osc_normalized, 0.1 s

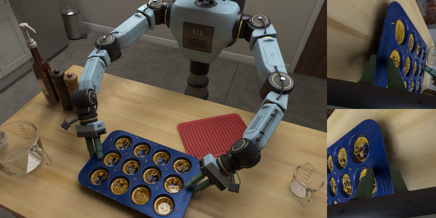R 717 -175 41, 49 40 -77, -3 -88 -48, 30. L 703 189 38, 48 -61 -63, -1 -72 69, 21. Camera 1110 265 795, -66 -28 -70, -39 92 -1

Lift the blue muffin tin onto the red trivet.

[-0.003, 0.001, 0.009, 0.000, 0.000, 0.000, 0.63, 0.003, 0.004, 0.011, 0.000, 0.000, 0.000, 0.71]
